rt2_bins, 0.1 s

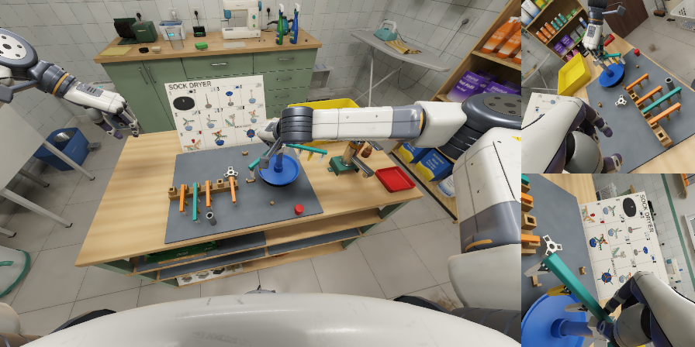R 564 -64 192, 33 -29 -90, 71 70 4, 0, tips 15 36 124, 16 56 126, 7 45 63, -10 43 55, -22 42 51. L 536 364 282, 1 0 -100, -17 99 0, 14, tips 15 -26 124, 15 -68 126, 6 -43 74, -10 -40 66, -21 -39 59. Camera 126 -3 596, 63 -2 -78, -4 -100 0

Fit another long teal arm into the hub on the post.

0 128 128 126 128 128 128 255 128 128 128 128 128 128 128 128 128 128 128 128 128 128 128 128 128 128 128 128 128 218 128 128 128 128 128 128 128 128 128 128 128 128 128 128 128
